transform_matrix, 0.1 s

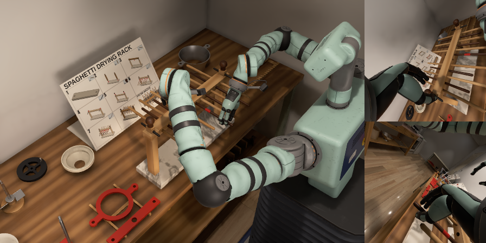R 339 143 244, -2 10 -99, -3 99 10, 18, tips 12 24 105, 18 55 105, 3 54 106. L 440 332 386, 0 0 -100, -87 50 0, 35, tips 12 -16 105, 18 -63 105, 4 -63 105. Base. Camera -174 992 1250, 45 -53 -72, -76 -65 1
right matrix: -0.999 -0.032 -0.023 0.339 -0.034 0.994 0.102 0.143 0.019 0.102 -0.995 0.244; gripper: 0.018; thumb: 0.012 0.024 0.105; index: 0.018 0.055 0.105; middle: 0.003 0.054 0.106
left matrix: -0.498 -0.867 -0.002 0.440 -0.867 0.498 -0.004 0.332 0.005 0.000 -1.000 0.386; gripper: 0.035; thumb: 0.012 -0.016 0.105; index: 0.018 -0.063 0.105; middle: 0.004 -0.063 0.105
base: 0.000 0.000 0.000

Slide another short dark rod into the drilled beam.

right matrix: -0.999 -0.033 -0.028 0.334 -0.036 0.994 0.101 0.143 0.025 0.102 -0.994 0.242; thumb: 0.013 0.024 0.105; middle: 0.004 0.055 0.106
left matrix: -0.498 -0.867 -0.002 0.440 -0.867 0.498 -0.003 0.332 0.003 0.001 -1.000 0.386; gripper: 0.034; thumb: 0.012 -0.015 0.104; index: 0.018 -0.063 0.106; middle: 0.003 -0.063 0.106
